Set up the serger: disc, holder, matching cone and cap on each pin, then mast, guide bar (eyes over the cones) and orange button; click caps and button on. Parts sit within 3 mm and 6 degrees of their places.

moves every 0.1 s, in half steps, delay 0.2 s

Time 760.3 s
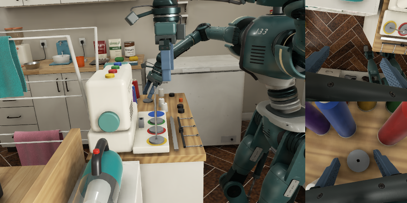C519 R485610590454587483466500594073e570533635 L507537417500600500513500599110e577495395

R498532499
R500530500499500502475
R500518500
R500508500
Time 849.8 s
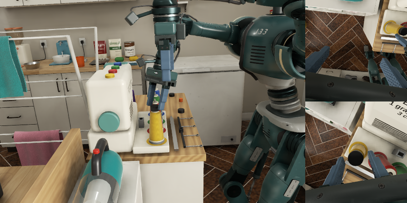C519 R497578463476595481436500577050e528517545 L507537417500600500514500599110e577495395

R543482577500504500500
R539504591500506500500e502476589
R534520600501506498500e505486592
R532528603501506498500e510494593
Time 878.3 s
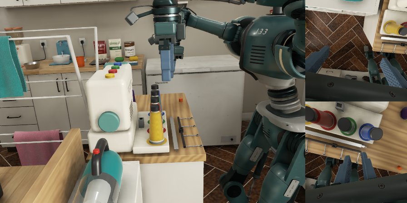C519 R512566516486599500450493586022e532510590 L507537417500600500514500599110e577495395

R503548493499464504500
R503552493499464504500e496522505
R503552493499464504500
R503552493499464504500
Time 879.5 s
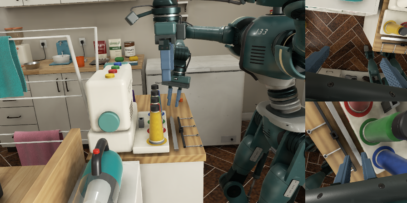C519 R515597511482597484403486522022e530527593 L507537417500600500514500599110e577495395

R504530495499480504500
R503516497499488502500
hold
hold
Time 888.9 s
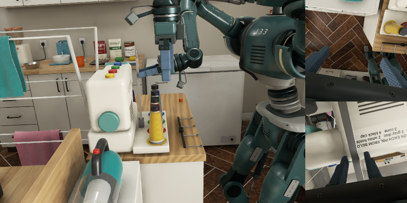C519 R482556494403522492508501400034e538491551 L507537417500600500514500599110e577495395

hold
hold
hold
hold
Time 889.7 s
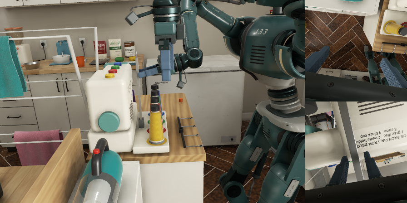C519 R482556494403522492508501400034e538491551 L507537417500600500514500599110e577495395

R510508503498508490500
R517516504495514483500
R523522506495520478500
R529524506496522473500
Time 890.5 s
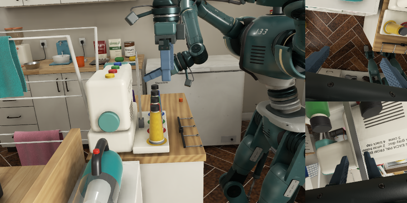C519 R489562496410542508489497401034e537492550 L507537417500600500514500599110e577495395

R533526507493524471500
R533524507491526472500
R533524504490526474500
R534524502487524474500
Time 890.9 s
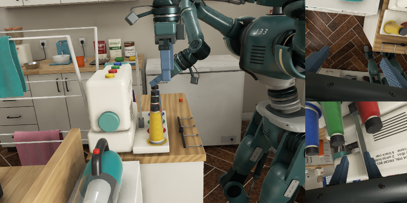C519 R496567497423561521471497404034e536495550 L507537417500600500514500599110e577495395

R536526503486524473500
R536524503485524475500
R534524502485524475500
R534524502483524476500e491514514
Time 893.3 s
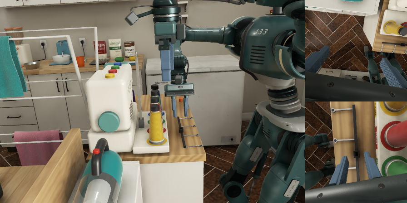C519 R522603494501593464401496486034e527530586 L507537417500600500514500599110e577495395

R498514499488510496500
hold
R500502500497502500500
hold
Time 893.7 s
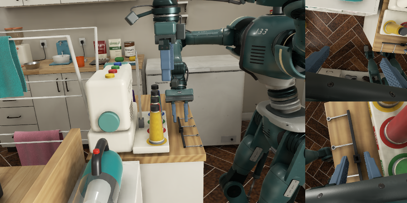C519 R522607493500588452400500499034e529535591 L507537417500600500514500599110e577495395

R500500500500500500500
R501502498
R501508498
R501518498500498500500
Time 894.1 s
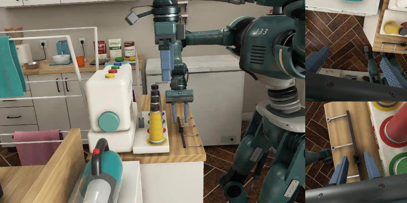C519 R522608493500587450400500500034e529536592 L507537417500600500514500599110e577495395

R501528498
R501534498
R500532500
R500524500500500500466
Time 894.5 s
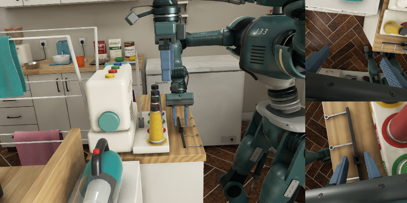C519 R522612493501587450400500499034e529538591 L507537417500600500514500599110e577495395

R500514500
R500506500
hold
hold
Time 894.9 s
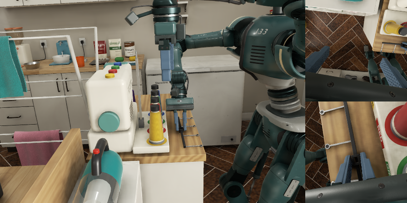C519 R522616493501586450400500499017e529541590 L507537417500600500514500599110e577495395

R500486500
R500464500
R500434500e501460508
R500412500e502448510 Le500500500
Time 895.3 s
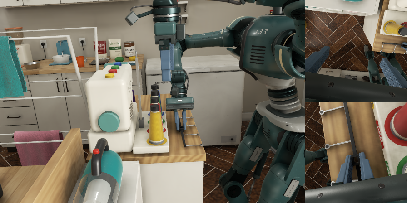C519 R522614493501587450400500499017e529541590 L507537417500600500514500599110e577495395

R493396499e506446515
R483392502497500500500e509452515
R467394502492498501500e512458520
R456396503487498503500e514470524
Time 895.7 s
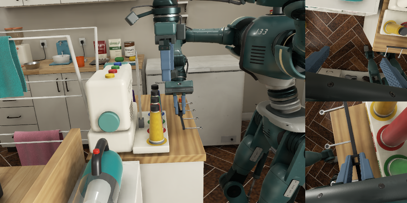C519 R521595493500586450400500499017e529531592 L507537417500600500514500599110e577495395

R452398502487500503500
R451398504488500506500
R451400504488500506500
R451400504486500504500
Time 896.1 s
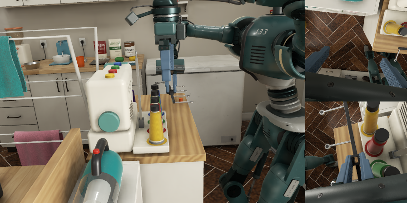C519 R512573493499582443400498499017e532524597 L507537417500600500514500599110e577495395

R451398504487500503500
R451398504487500503500
R449398502487500503500e500472487
R449402502488500506500
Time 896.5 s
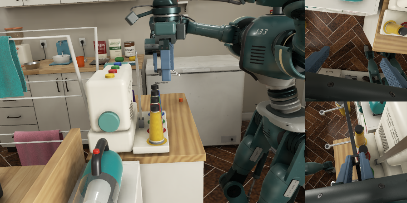C519 R501551494497577436400495499017e533520598 L507537417500600500514500599110e577495395

R448406504488500506500
R448418504489500504500
R451458504492500501500
R458498502
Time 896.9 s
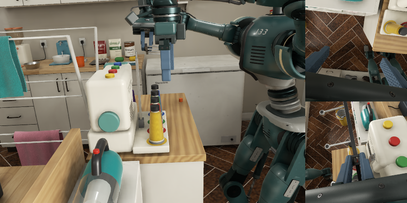C519 R490531495495570429400492499017e533515594 L507537417500600500514500599110e577495395

R472514500
R484510500499502502500
R496506499
hold
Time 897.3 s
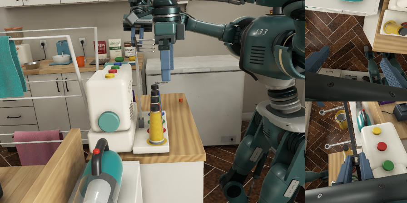C519 R483529495495568427400492499017e531515590 L506537417500600500514500599110e577495395

hold
R498508496
R498516493499500502500
R498518493
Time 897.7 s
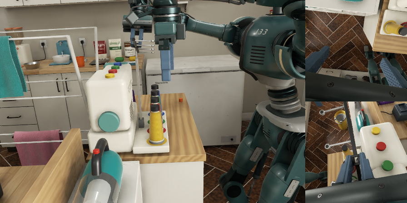C519 R482530495494568427400492500017e531516590 L507537417500600500514500599110e577495395

R500514497
R502512501
R503514503
R502514504
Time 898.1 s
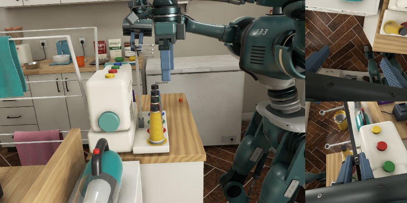C519 R482533493494568427400491500017e530518590 L507537417500600500514500599110e577495395

R502512501503500500500
R498508496514500496500
R494510492529500490500
R494510492536502488500
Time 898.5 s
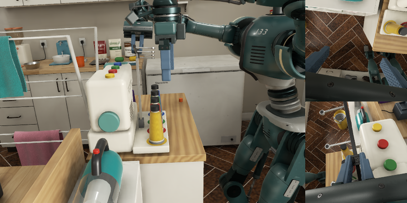C519 R482535494494569427400491500017e531519591 L507537417500600500514500599110e577495395

R499508494534504489500
R503512500525508495500
R502514501514512496500
R499510502506510499500
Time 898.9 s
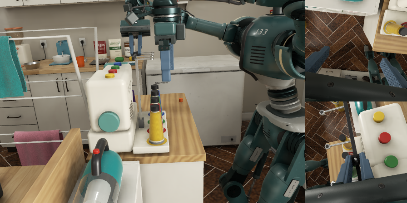C519 R482538493498584446400499501017e529512579 L507537417500600500514500599110e577495395

hold
hold
hold
R500502500498500499518
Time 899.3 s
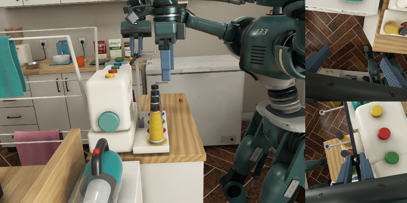C519 R482539493496586450400499506017e529510578 L507537417500600500514500599110e577495395

hold
R500500500500500500500
hold
R500498500
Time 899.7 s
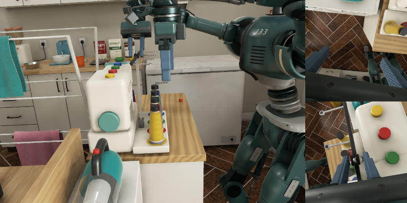C519 R482539493496586449400499506034e529510578 L507537417500600500514500599110e577495395

R501486508
R502470520
R504444537
R507426552500500500504
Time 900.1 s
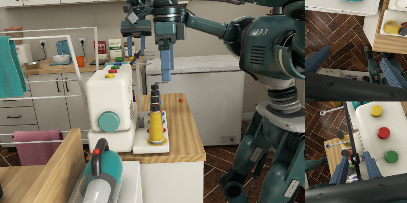C519 R482537494496586450400499506035e529510578 L507537417500600500514500599110e577495395

R514426571e524466540
R524444584501500498500
R534484592501502498500
R542524591503502500500
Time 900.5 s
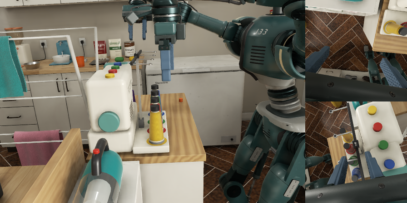C519 R484523507496586450400499507039e533504584 L507537417500600500514500599110e577495395

R544556582503502500500
R544572572501504498500
R544580567503504497500
R545582565504502498500
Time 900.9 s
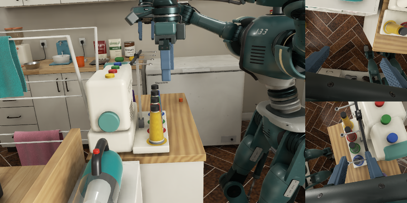C519 R492529525495587451400499508039e540508603 L507537417500600500514500599110e577495395

R545582565503502500500e555538568
R544580567503502500500
R544578567501502498500
R544580567501502498500
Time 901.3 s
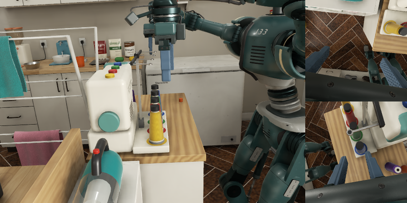C519 R502547539494588452401499511039e550517619 L507537417500600500514500599110e577495395

R544582567503504500500
R544582567
R544580567504502498500
R544580567504502498500
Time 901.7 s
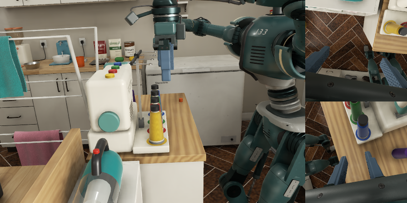C519 R511564553493588454401499513039e564526631 L507537417500600500514500599110e577495395

R544580567
R544580567501504498500
R547580566
R545582565503502500500
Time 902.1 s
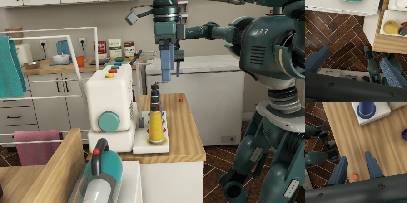C519 R520581568493589455401500514039e581533638 L507537417500600500514500599110e577495395

R539584557503502500500
R529582547503502500500
R516568528
R507548511
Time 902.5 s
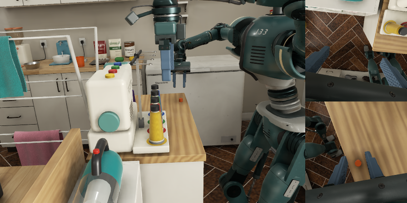C519 R529599580493590456401500517039e596535641 L507537417500600500514500599110e577495395

R502524501
hold
hold
hold
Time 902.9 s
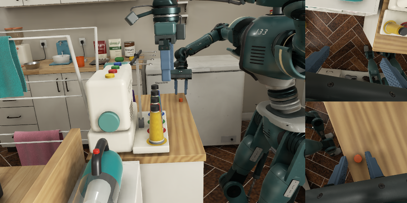C519 R531607583493590457401500517039e598535641 L507537417500600500514500599110e577495395

hold
R499508502
R499520502501502498500
R499530502
R498534499
R500532500
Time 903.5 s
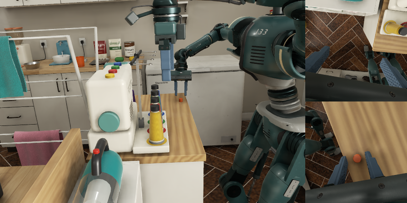C519 R530610583493590457402501518039e597535641 L507537417500600500514500599110e577495395

R500526500500500500462
R500514500
R500506500
hold
